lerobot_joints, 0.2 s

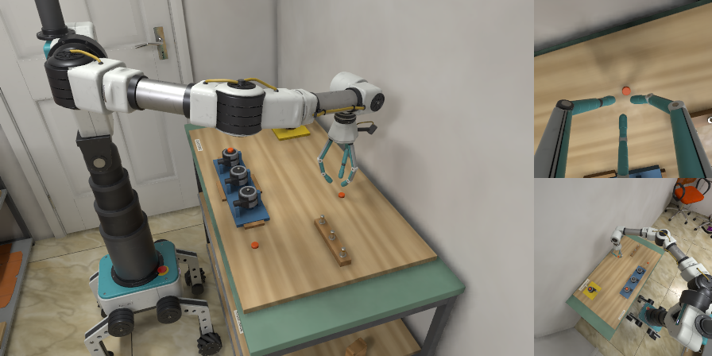R joints 88 37 -98 55 -87 80 -27, 681 -272 79, -1 0 -100, -71 -70 1, 32, tips 0 -22 200, 19 11 200, -20 11 200. Torso joints 337. Base. Camera 211 -1129 782, 22 78 -59, 96 -30 -3
{"j1.pos": 88.5, "j2.pos": 37.4, "j3.pos": -97.8, "j4.pos": 55.4, "j5.pos": -86.8, "j6.pos": 80.0, "j7.pos": -26.8, "grip.pos": 18, "thumb_x.pos": 0.0, "thumb_y.pos": -22.3, "thumb_z.pos": 199.6, "index_x.pos": 19.2, "index_y.pos": 10.6, "index_z.pos": 199.9, "middle_x.pos": -19.6, "middle_y.pos": 11.5, "middle_z.pos": 199.7, "t1.pos": 336.6, "forward.pos": 0.0, "left.pos": 0.0, "turn_left.pos": 0.0}

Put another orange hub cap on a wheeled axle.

{"j1.pos": 86.2, "j2.pos": 35.9, "j3.pos": -97.8, "j4.pos": 51.2, "j5.pos": -87.2, "j6.pos": 77.4, "j7.pos": -29.4, "grip.pos": 18, "thumb_x.pos": 0.0, "thumb_y.pos": -22.4, "thumb_z.pos": 199.6, "index_x.pos": 19.5, "index_y.pos": 10.7, "index_z.pos": 200.0, "middle_x.pos": -19.6, "middle_y.pos": 11.6, "middle_z.pos": 200.0, "t1.pos": 336.6, "forward.pos": 0.1, "left.pos": -0.1, "turn_left.pos": 0.0}
